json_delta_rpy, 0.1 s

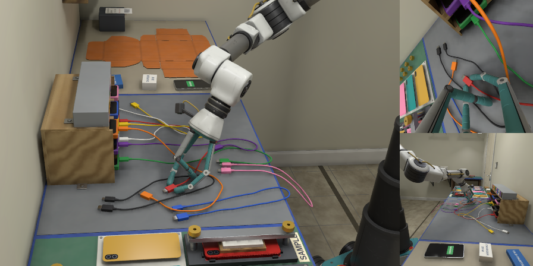R 682 -140 865, 57 7 -82, -81 -10 -58, 45, tips 0 53 155, 16 8 199, -15 7 199. Base. Camera 1139 751 1596, -44 -74 -50, -87 48 5

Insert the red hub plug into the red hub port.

{"arm": {"grip": 0.27, "index": {"index_x": -1.1, "index_y": 0.4, "index_z": 1.4}, "middle": {"middle_x": -0.5, "middle_y": 1.7, "middle_z": 0.0}}}
